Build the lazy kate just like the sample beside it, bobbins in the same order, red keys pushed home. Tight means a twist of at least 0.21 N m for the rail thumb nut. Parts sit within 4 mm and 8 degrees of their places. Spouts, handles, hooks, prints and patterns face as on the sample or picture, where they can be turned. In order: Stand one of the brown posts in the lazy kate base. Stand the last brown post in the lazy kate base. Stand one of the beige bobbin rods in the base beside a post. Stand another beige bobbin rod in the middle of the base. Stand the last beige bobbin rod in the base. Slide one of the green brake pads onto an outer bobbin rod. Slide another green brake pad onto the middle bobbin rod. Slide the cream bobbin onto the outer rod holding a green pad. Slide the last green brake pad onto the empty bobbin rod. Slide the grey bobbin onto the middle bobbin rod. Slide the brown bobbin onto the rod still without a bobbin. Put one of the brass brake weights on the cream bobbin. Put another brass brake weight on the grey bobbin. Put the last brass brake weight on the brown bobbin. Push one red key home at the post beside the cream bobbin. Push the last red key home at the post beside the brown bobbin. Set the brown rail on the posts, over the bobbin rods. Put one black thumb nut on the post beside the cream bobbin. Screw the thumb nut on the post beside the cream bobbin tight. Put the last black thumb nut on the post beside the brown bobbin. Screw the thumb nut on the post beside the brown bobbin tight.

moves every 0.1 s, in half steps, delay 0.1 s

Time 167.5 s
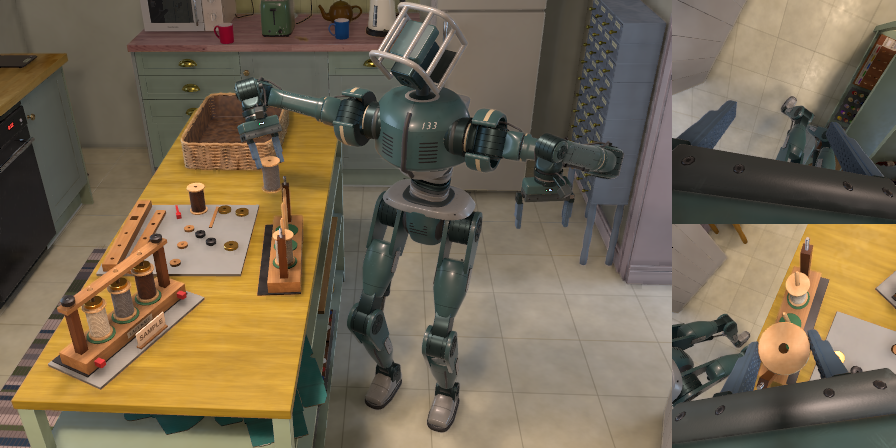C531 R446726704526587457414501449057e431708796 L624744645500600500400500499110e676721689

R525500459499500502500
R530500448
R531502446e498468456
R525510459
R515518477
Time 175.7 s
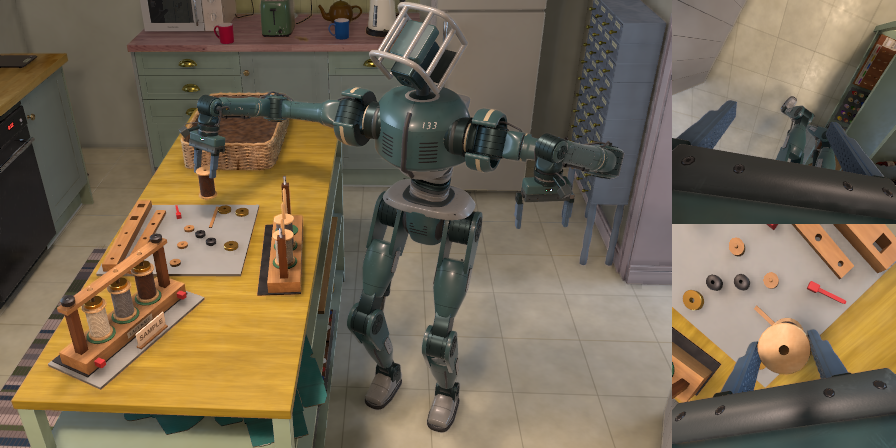C531 R389756752485596479417499556056e441729820 L624744645500600500400500499110e676721689

R561458466501464498500e492492490
R562460464500464500500
R564462465498464499500
R564464465499464497500
R564464465501464498500
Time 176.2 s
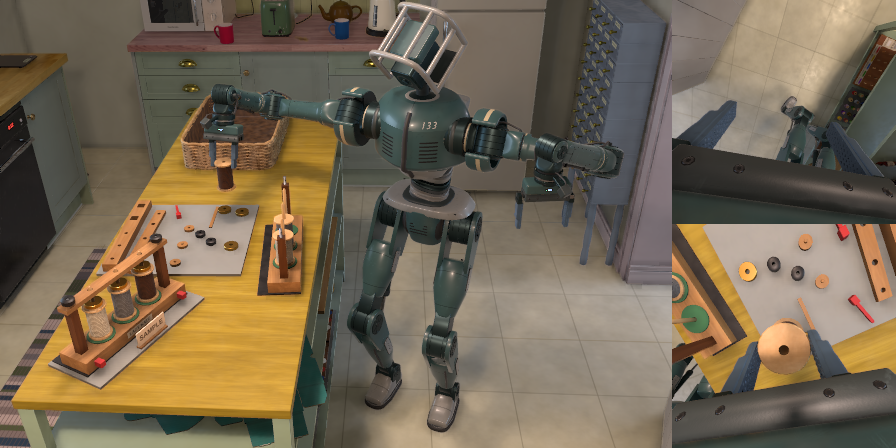C531 R407745743493597475403500525056e439727817 L624744645500600500400500499110e676721689

R564464465500464500500
R564464465498464499500
R564466465498464499500
R566466465500464500500
R566466465500464500500
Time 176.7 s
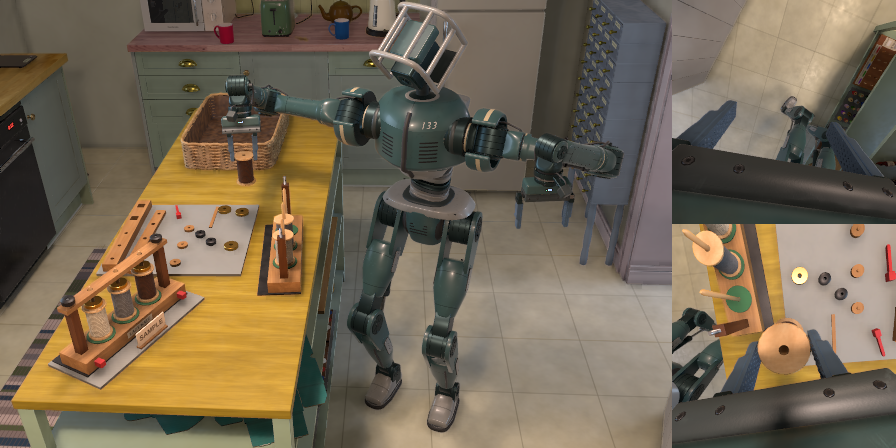C531 R425735733502597474401500490056e436721812 L624744645500600500400500499110e676721689

R566468465500464500500
R565470466498466499500
R563474467498468499500
R556480470501470498500e493464471
R543490475501476498500
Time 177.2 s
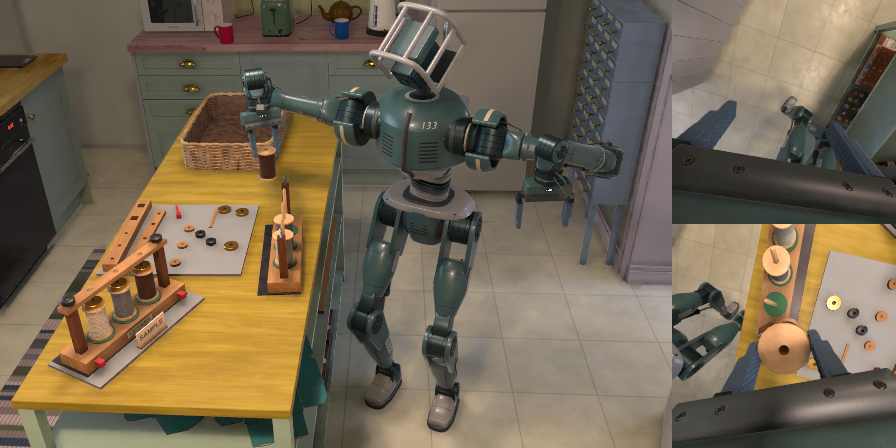C531 R445726723511597477411500455056e432709801 L624744645500600500400500499110e676721689

R529498481500482500500
R515502491
R504500498498498499500
R500500500
hold
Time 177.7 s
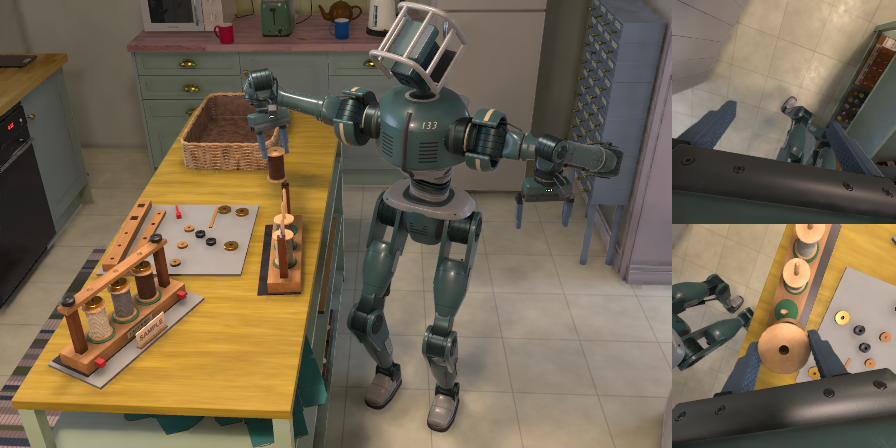C531 R449726720514596477415500448056e431707799 L624744645500600500400500499110e676721689

R502500497
R512500482
R521502464502500501500
R524506461
R520512470
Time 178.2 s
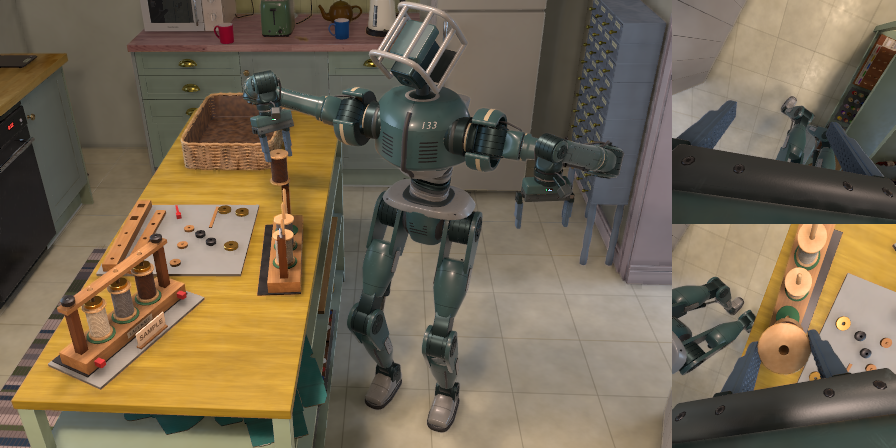C531 R452727715513597478415500448056e431705795 L624744645500600500400500499110e676721689

R510518485
R502524497
R500528500
R500534500
R500550500
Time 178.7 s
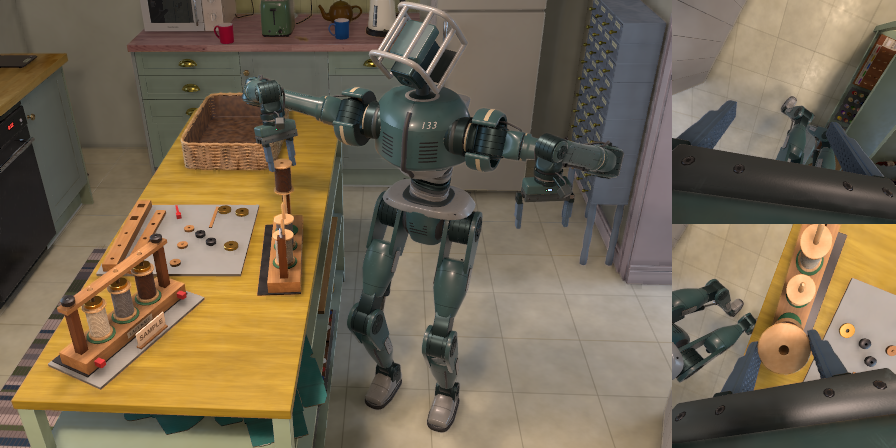C531 R454733712513597478415500448056e430704793 L624744645500600500400500499110e676721689

R500568500
R499580502
R499584502
R500584500
R500576500
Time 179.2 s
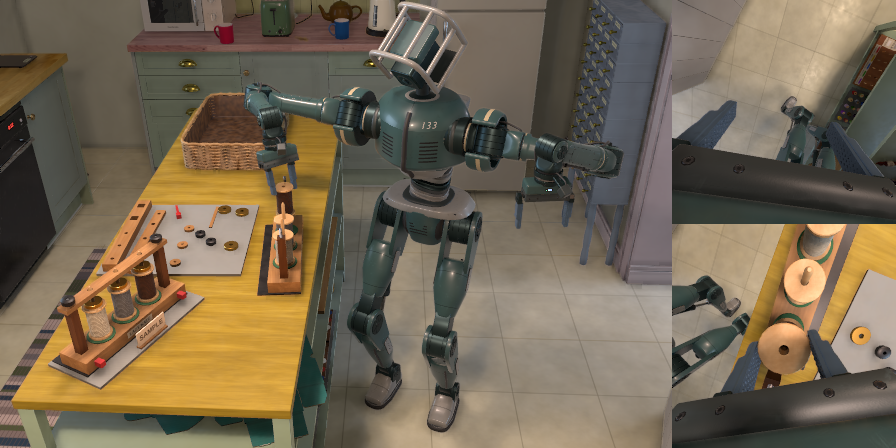C531 R454754712513597478415500448056e430711796 L624744645500600500400500499110e676721689

R501560503
R500542500500500500510
R500522500e501498498
Re501494503
hold
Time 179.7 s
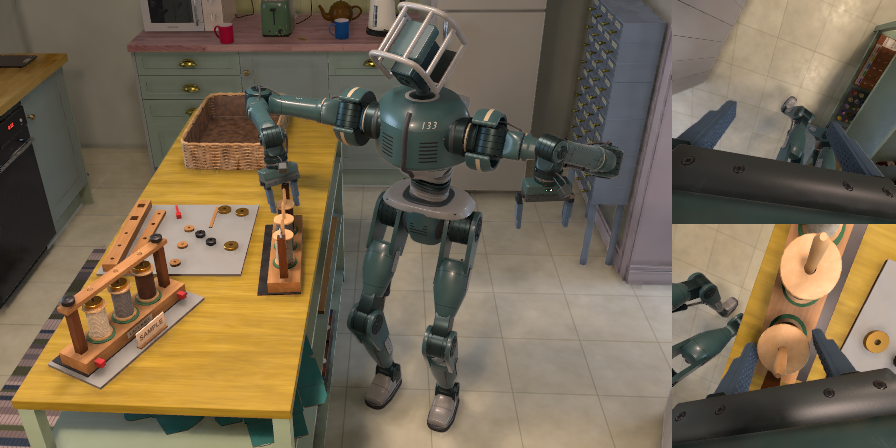C531 R454766712513597478415500448066e430714797 L624744645500600500400500499110e676721689

hold
hold
R497476505
R493452510
R492444512500504500500
R491444511500510500500
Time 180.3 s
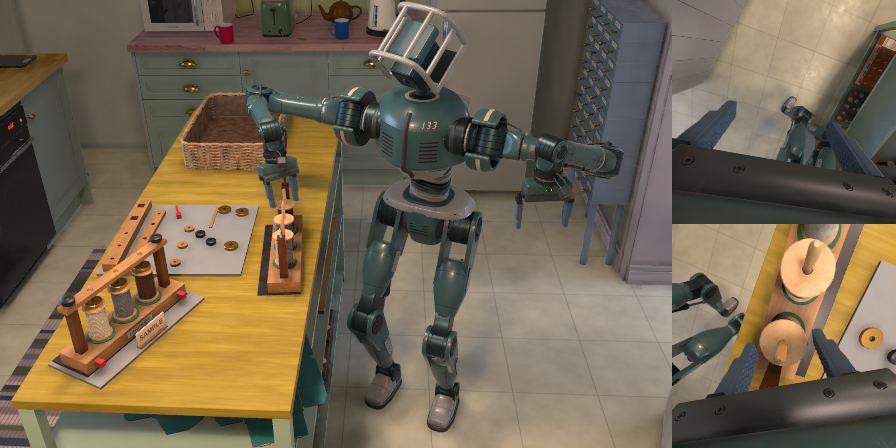C531 R453761713513597478415500448066e430713798 L624744645500600500400500499110e676721689

R484446513500518500500
R478450519500528500500
R469460525500534500500
R464470529500536500500
R461478534502536501500
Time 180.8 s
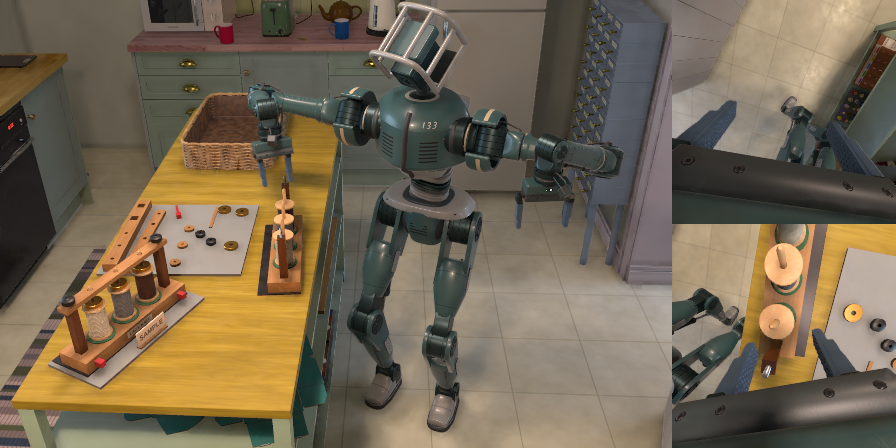C531 R448747718508597475406500467066e432714803 L624744645500600500400500499110e676721689

R457486536502536501500
R457494536500536500500
R456500538500538500490
R454504537500538500500
R456510538500536500500
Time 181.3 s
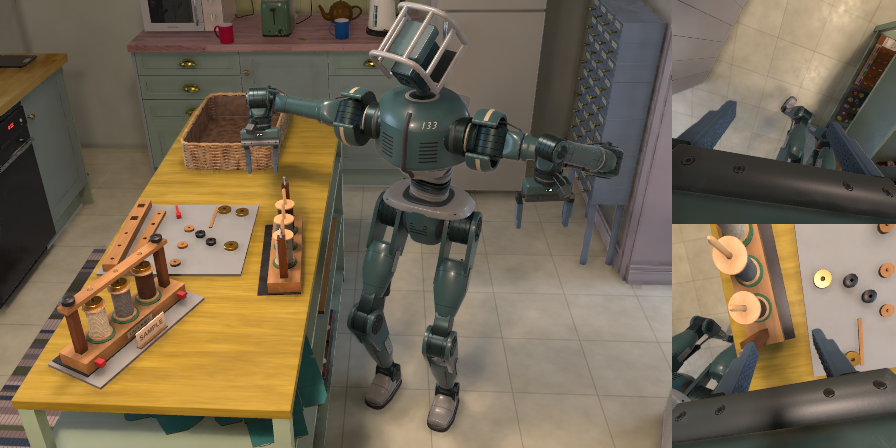C531 R435743729499597474400500506059e436721813 L624744645500600500400500499110e676721689

R456514538502536501500e516530523
R457516536502538501500
R459518537500538500500
R459522537500536500500
R460524536500536500500
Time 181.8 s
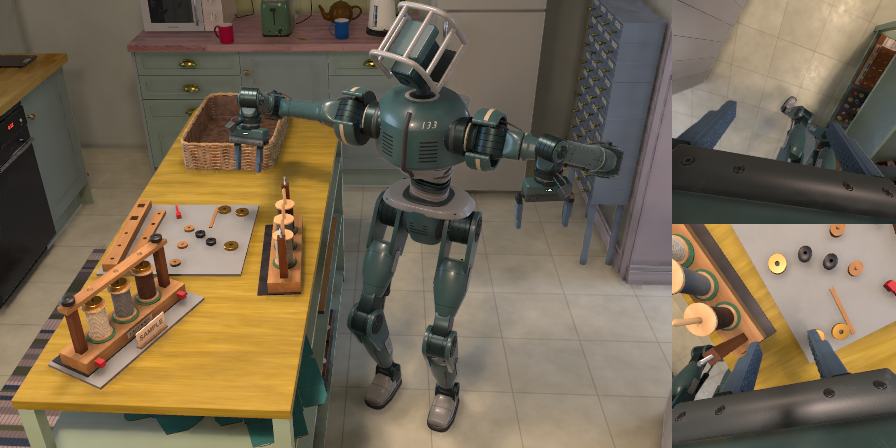C531 R424747738490597476407500537056e440728818 L624744645500600500400500499110e676721689

R461526534502536501500
R464530533502536501500
R465534532500538500500
R466536530500538500500e514518514
R467538531500536500500e514518512
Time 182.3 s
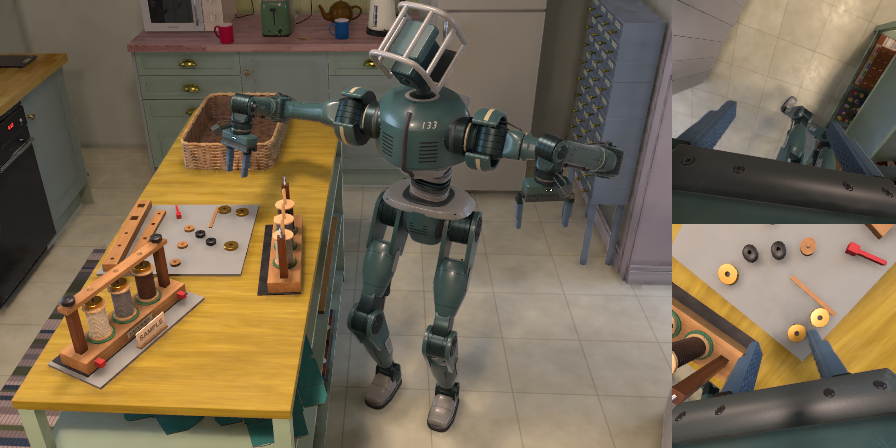C531 R412756749482597482429500570056e445733824 L624744645500600500400500499110e676721689

R470540528500536500500e514514514
R472542527502538501500e513506513
R475546524502538501500e511508509
R478548522500536500500
R483548518500534500500
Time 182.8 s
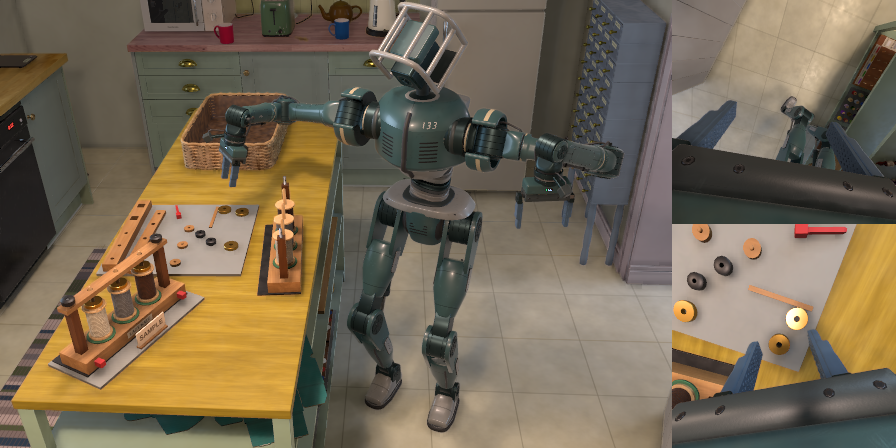C531 R405767756477597489455500589056e448735827 L624744645500600500400500499110e676721689

R488546514500532500500
R493536507499524502500
R496526502499518502500
R499514502
hold
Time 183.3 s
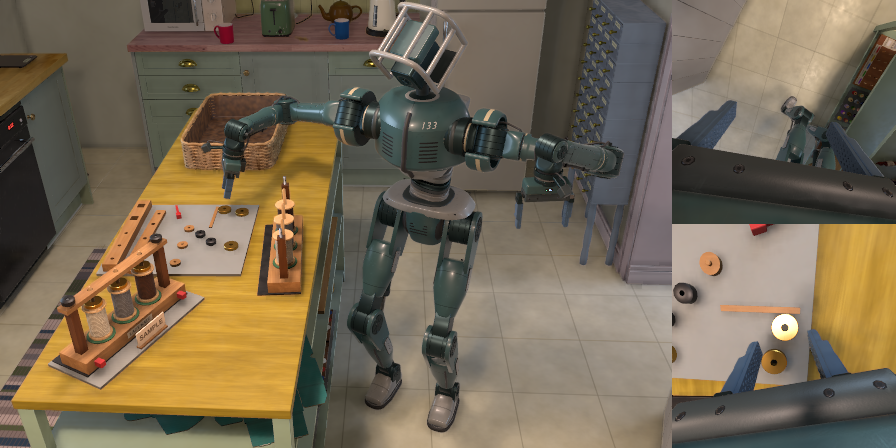C531 R401778759475597495481500598056e449735828 L624744645500600500400500499110e676721689

hold
hold
R497518498
R492538497e498502496
R489550498e496500495
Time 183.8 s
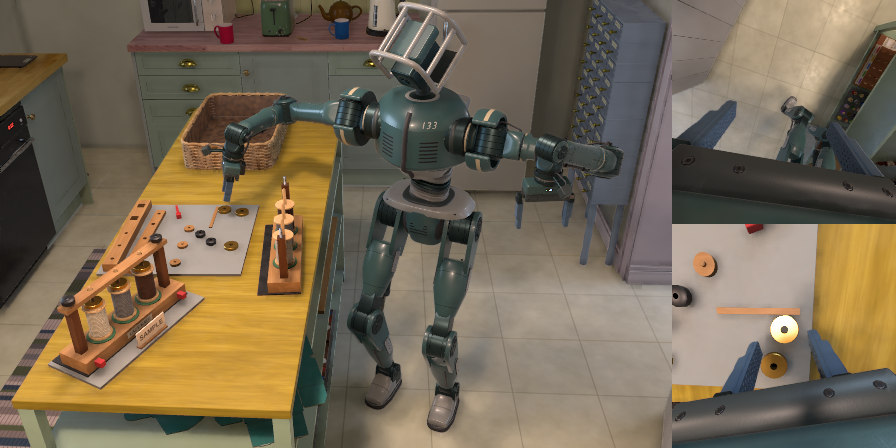C531 R401781759475597495481500598056e449735828 L624744645500600500400500499110e676721689

R487550498500500500500e494498494
R489542498e494498494
R492530497e494498494
R496516499
hold
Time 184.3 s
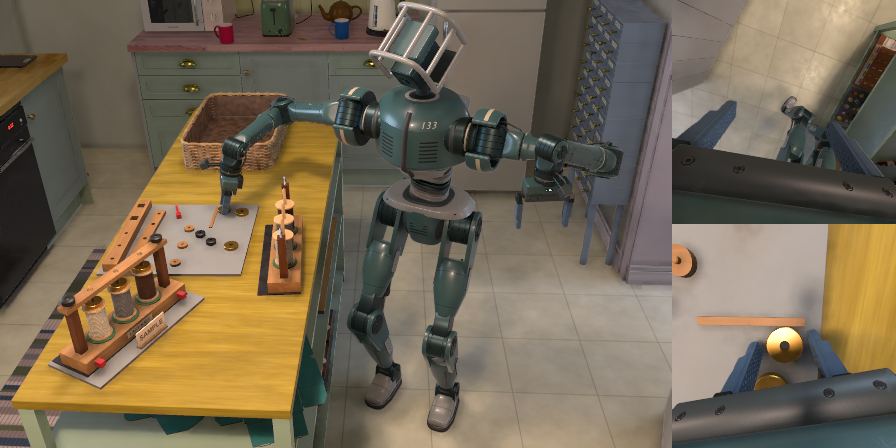C531 R398792759475597495481500598056e448735827 L624744645500600500400500499110e676721689

R502500501
hold
R500500500502500501471
hold
hold
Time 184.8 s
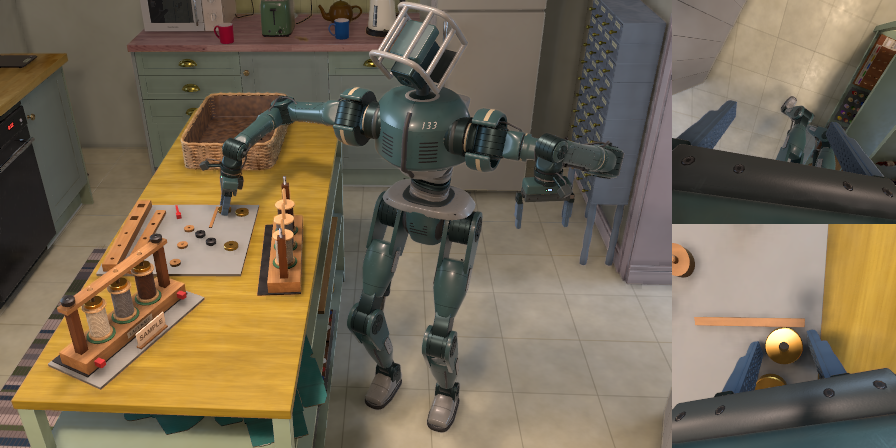C531 R398793759474596496481499598046e448735827 L624744645500600500400500499110e676721689

hold
hold
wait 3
R501476498
R503450495498498499500
R511430483498492499500e494500494
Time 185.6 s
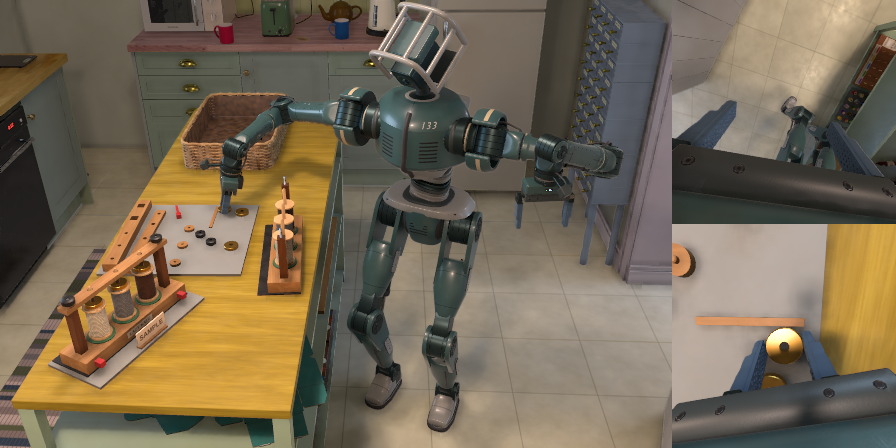C531 R398791759474597496481499598043e448735827 L624744645500600500400500499110e676721689

R521420468500484500500e485496483
R531420453502478501500
R539426444500472500500
R544434438500470500500
R547438433500470500500
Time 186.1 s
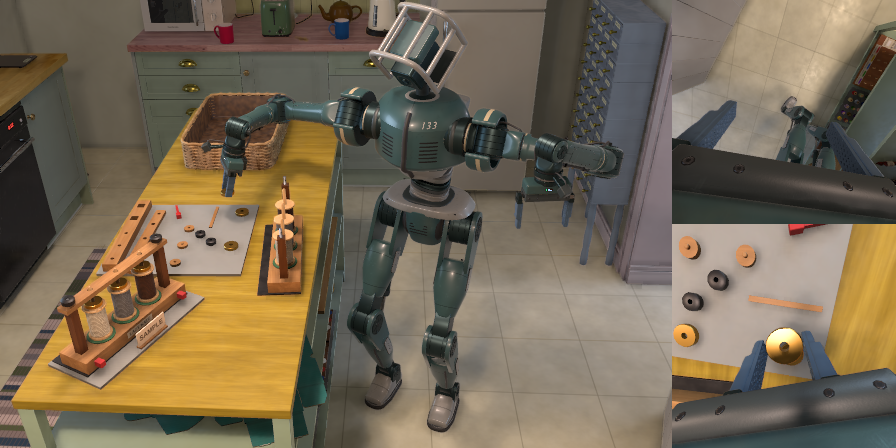C531 R405770749476597491465499594043e444732823 L624744645500600500400500499110e676721689

R549446429500470500500
R551450426498470499500
R552454424498472499500
R553456423500470500500
R553460423500470500500
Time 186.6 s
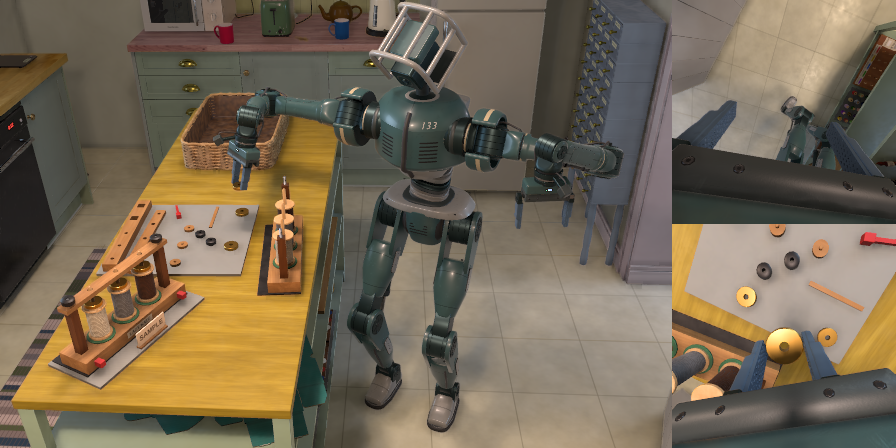C531 R420754726479597484437500578043e433717806 L624744645500600500400500499110e676721689

R555462421498470499500e481444435
R556466422498470499500e487438432
R557468420500470500500e491442427
R557472420500472500500
R558476419500472500500
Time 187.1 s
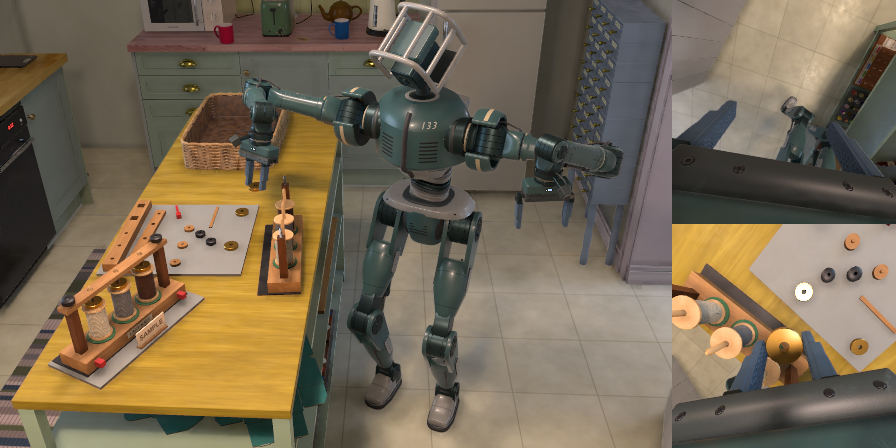C531 R435745707484597479419499559043e430704791 L624744645500600500400500499110e676721689

R558482419498470499500
R558486419498470499500
R554494425498472499500e514470425
R547502433498476499500
R534512453499482502500
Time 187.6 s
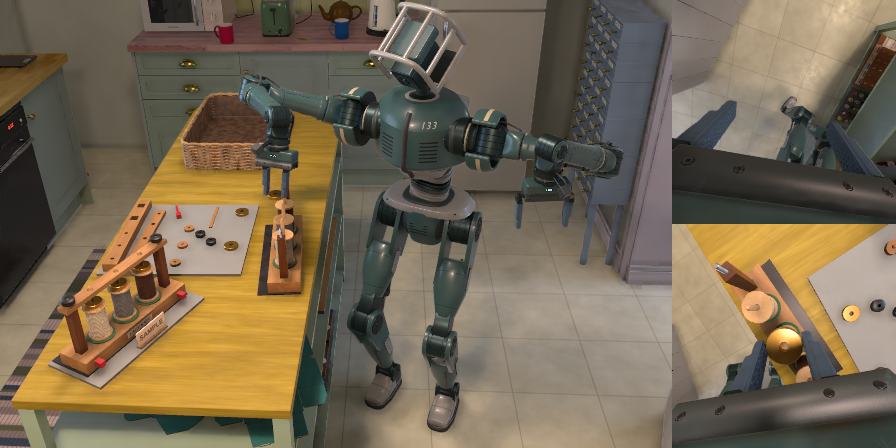C531 R451741684491597476406500534043e432694768 L624744645500600500400500499110e676721689

R520518470499486502500
R509514487
hold
hold
hold
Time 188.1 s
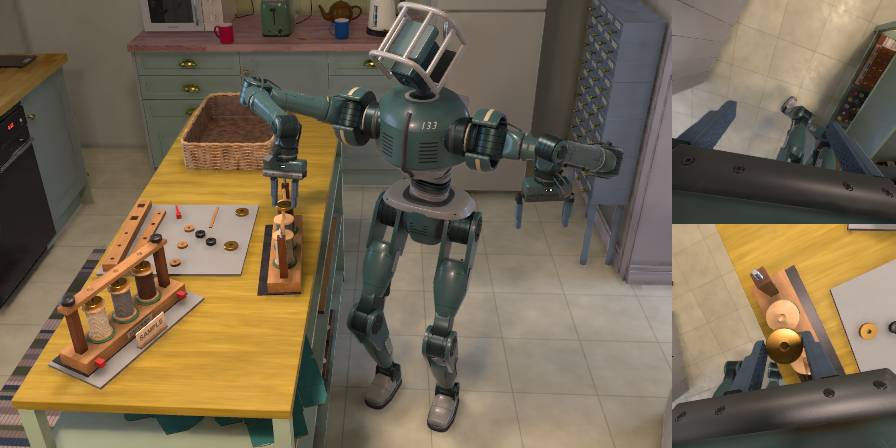C531 R456744676493597475403499524043e433693760 L624744645500600500400500499110e676721689

R495500482
R490502465501500498500
R492508466
R494514477
R498520489
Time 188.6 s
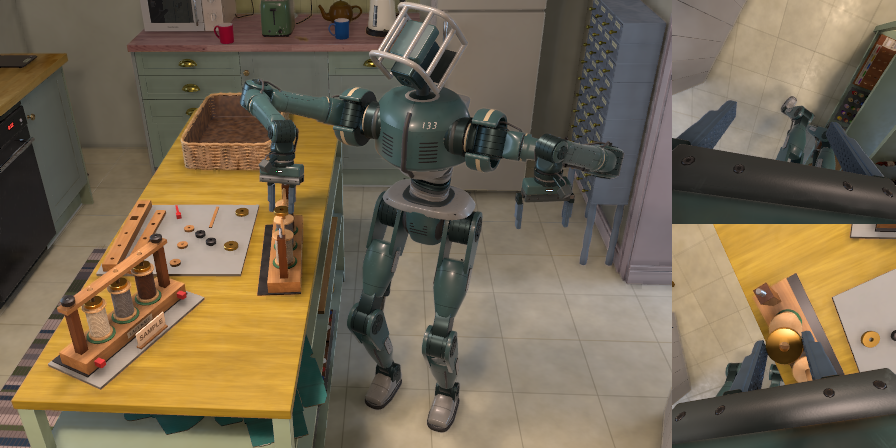C531 R455746670494597476403500524043e434694755 L624744645500600500400500499110e676721689

R499522497
R500522500
R499526502
R500536500
R500546500e497512498
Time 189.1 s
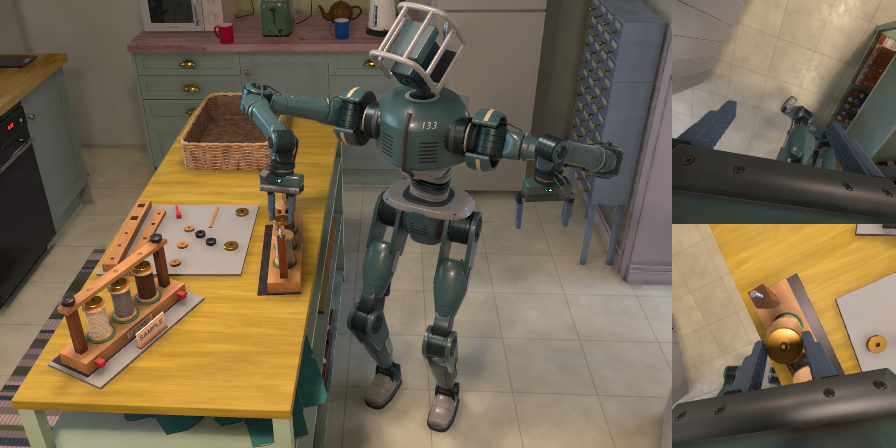C531 R454752669494597475403500524043e434696754 L624744645500600500400500499110e676721689

R499544502e497508501
R499534502500500500511
R500518500
hold
hold
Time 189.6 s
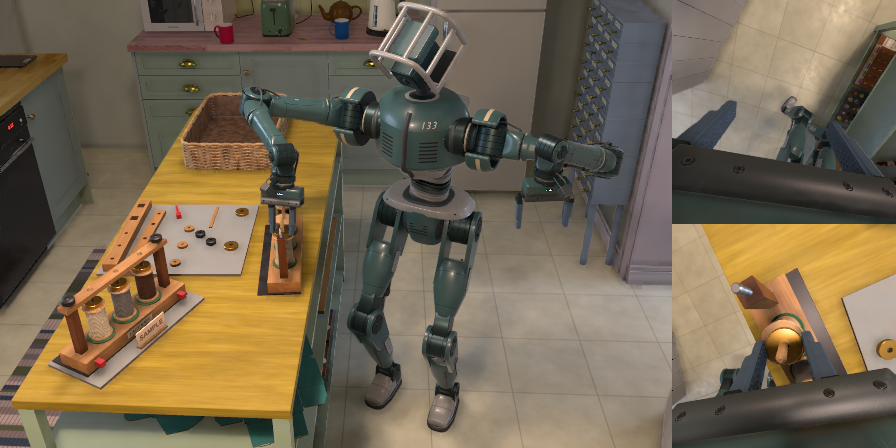C531 R454761669494597475403500524043e433699754 L624744645500600500400500499110e676721689

hold
hold
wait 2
R501480506
R501460510
R495450511500504500500
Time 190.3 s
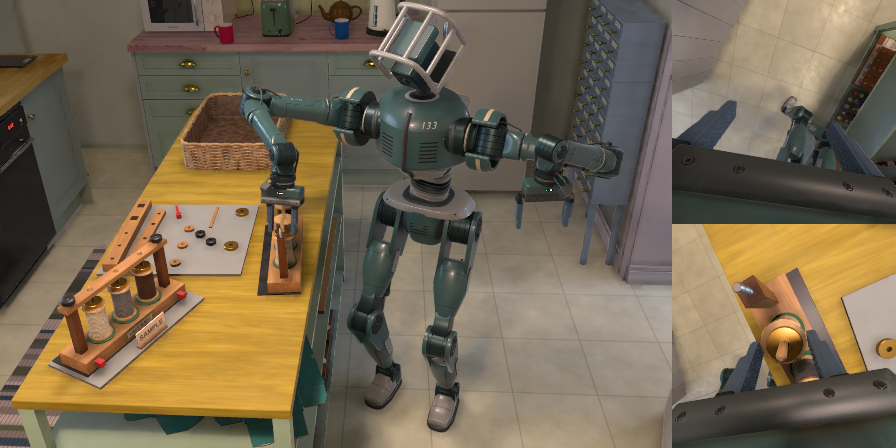C531 R454759670494597475403500524054e433698754 L624744645500600500400500499110e676721689

R486446514500508500500
R469452525500514500500
R454462537500522500500
R445478550500530500500
R441494560500534500500
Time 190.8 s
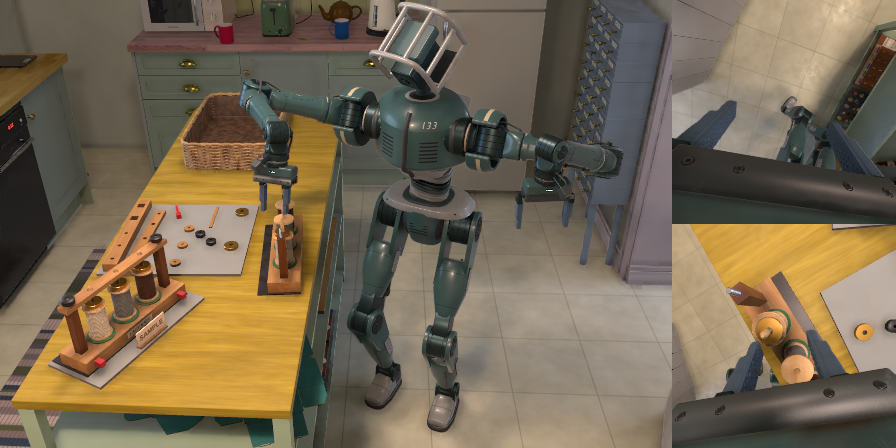C531 R448746676491597476406500535054e432695762 L624744645500600500400500499110e676721689

R443508565500534500500
R445518569500536500503e493516565
R450524572500536500500
R455526571500534500500
R460530572502534501500
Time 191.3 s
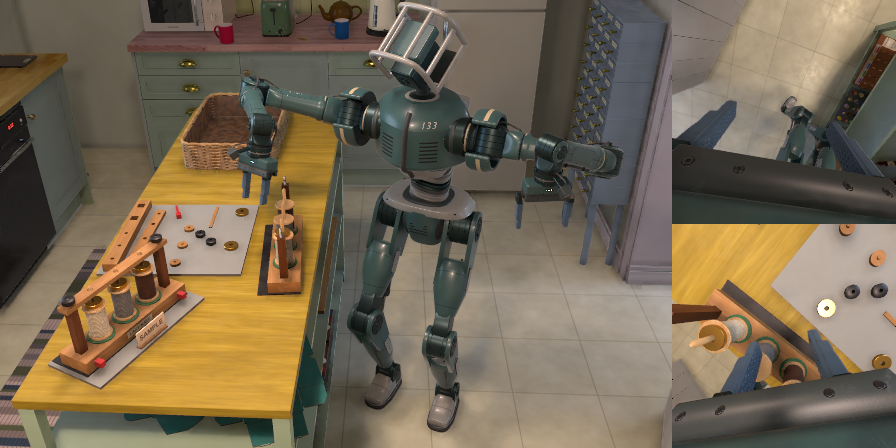C531 R433748695484597479423501564057e429700780 L624744645500600500400500499110e676721689

R460534575502536501500
R465536575500536500500
R468538574500536500500
R470538574502534501500
R474538576503536499500
